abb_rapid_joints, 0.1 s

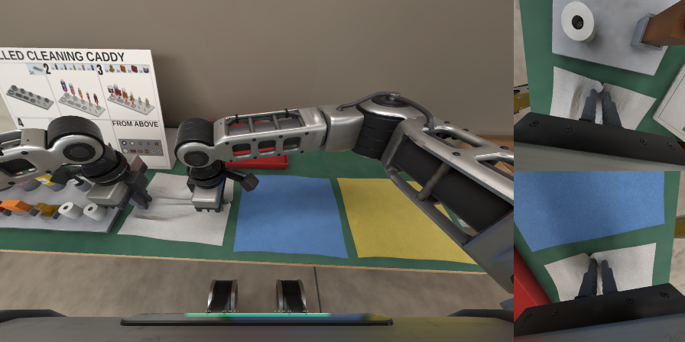R joints 78 -1 -94 96 77 -88 11, 320 94 14, 1 1 -100, -100 5 -1, 10. L joints 60 74 -74 128 75 -84 -40, 327 287 14, 1 0 -100, 100 -5 1, 12. Torso joints 345. Base. Head 0 52. Camera 114 0 411, 62 0 -79, 0 -100 0
T_ROB_R: MoveAbsJ [78.0,-1.4,-93.5,96.3,76.9,-87.9,11.0], vmax, fine, tool0;
T_ROB_R: g_MoveTo 9.8;
T_ROB_L: MoveAbsJ [60.2,74.3,-74.2,127.9,75.3,-84.4,-39.9], vmax, fine, tool0;
T_ROB_L: g_MoveTo 11.5;
Set_torso [345.0];
Set_base [0.0,0.0,0.0];
Set_head [0.0,51.9];

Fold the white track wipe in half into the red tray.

T_ROB_R: MoveAbsJ [78.0,-1.5,-93.7,95.1,77.0,-88.0,10.5], vmax, fine, tool0;
T_ROB_R: g_MoveTo 5.8;
T_ROB_L: MoveAbsJ [62.7,73.8,-77.1,126.9,75.0,-83.3,-40.0], vmax, fine, tool0;
T_ROB_L: g_MoveTo 6.5;
Set_base [-0.1,0.0,0.0];
